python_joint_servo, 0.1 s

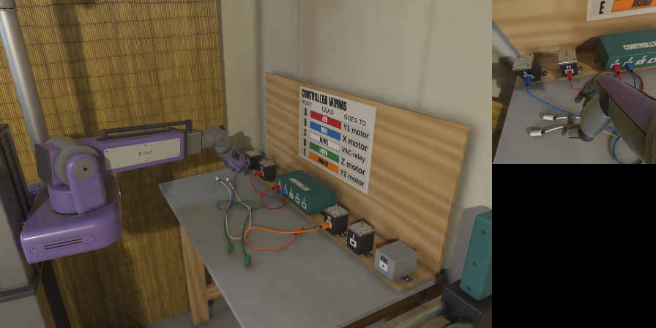R joints -28 82 51 7 -48 59, 601 350 97, -11 63 -77, 89 -28 -35, 9, tips 17 27 104, 18 66 105, 6 36 86, -9 31 78, -18 32 70. Torso joints 709. Base. Camera 222 -1018 716, 28 88 -39, 95 -32 -4
arm.servo_j([-0.481, 1.428, 0.051, 0.117, -0.838, 1.035])
arm.gripper.move(0.009)
arm.move_thumb(0.017, 0.027, 0.104)
arm.move_index(0.018, 0.066, 0.105)
arm.move_middle(0.006, 0.036, 0.086)
arm.move_ring(-0.009, 0.031, 0.078)
arm.move_little(-0.018, 0.032, 0.070)
torso.move(0.709)
base.move(0.000, 0.000, 0.000)

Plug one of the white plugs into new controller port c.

arm.servo_j([-0.604, 1.391, 0.055, -0.048, -0.725, 0.965])
arm.gripper.move(0.010)
arm.move_thumb(0.018, 0.028, 0.103)
arm.move_index(0.018, 0.067, 0.105)
arm.move_middle(0.006, 0.037, 0.087)
arm.move_ring(-0.009, 0.031, 0.077)
arm.move_little(-0.018, 0.032, 0.071)
